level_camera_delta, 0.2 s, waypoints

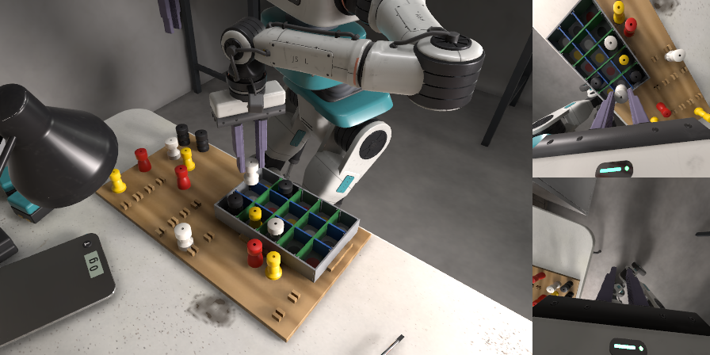R -265 459 1111, 0 100 0, 46 0 89, 24. L -36 540 621, 0 100 0, -94 0 -35, 30. Base. Camera 669, -1 68 73, 100 1 0

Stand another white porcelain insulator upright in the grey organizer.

R501500499499500499500 L500503499500500500470 B500500500
